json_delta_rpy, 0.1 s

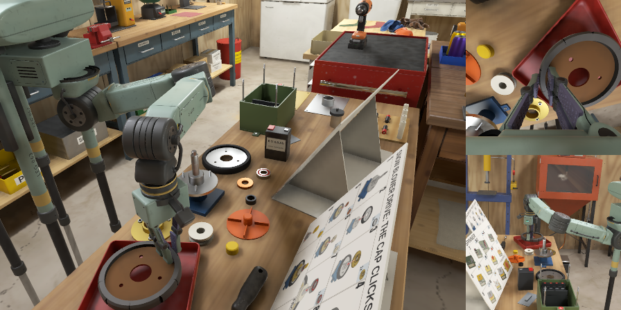R 624 -366 70, 0 1 -100, -58 -81 -1, 15. Base. Camera 856 -794 570, -20 83 -53, 98 22 -2

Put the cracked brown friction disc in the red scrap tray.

{"arm": {"position": {"x": -0.1, "y": 1.3, "z": -0.9}, "rotation": {"roll": -0.2, "pitch": 0.1, "yaw": -0.5}, "grip": 0.00}}
